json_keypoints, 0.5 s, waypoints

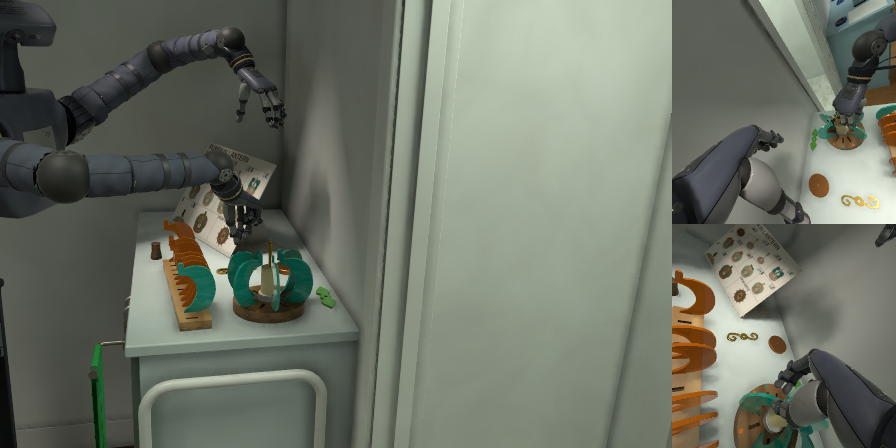R 598 -10 1121, 3 6 -100, 27 96 7, 12, tips 15 34 124, 24 61 126, 7 61 126, -10 41 60, -22 40 55. L 580 221 1362, 1 0 -100, -87 50 -1, 96, tips 15 12 123, 21 -106 124, 4 -106 125, -13 -107 122, -28 -104 102. Base. Camera 961 -1422 1592, -9 95 -28, 99 11 5
{"right": {"points": [594.1, -17.5, 1240.5, 593.9, -25.3, 1119.6, 602.6, 5.6, 1121.9], "thumb": [14.7, 33.5, 124.3], "index": [24.0, 60.8, 125.8], "middle": [6.6, 60.5, 125.6], "ring": [-9.7, 41.2, 60.5], "little": [-21.9, 39.8, 55.0]}, "left": {"points": [579.2, 220.8, 1481.6, 529.7, 249.6, 1361.2, 630.2, 191.6, 1361.9], "thumb": [15.1, 12.0, 123.1], "index": [21.1, -105.7, 124.2], "middle": [4.0, -106.2, 125.3], "ring": [-12.5, -106.9, 121.5], "little": [-28.1, -104.4, 102.2]}, "base": [0.0, 0.0, 0.000]}

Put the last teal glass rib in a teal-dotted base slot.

{"right": {"points": [573.1, -39.8, 1246.5, 567.0, -46.1, 1125.8, 592.3, -26.5, 1127.7], "thumb": [14.7, 33.7, 124.3], "index": [24.0, 59.8, 125.8], "middle": [6.6, 59.9, 125.6], "ring": [-9.6, 39.3, 65.7], "little": [-21.0, 39.5, 57.8]}, "left": {"points": [578.6, 220.6, 1481.5, 529.2, 249.5, 1361.1, 629.7, 191.5, 1361.8], "thumb": [15.0, 12.0, 123.1], "ring": [-12.6, -106.9, 121.5]}}
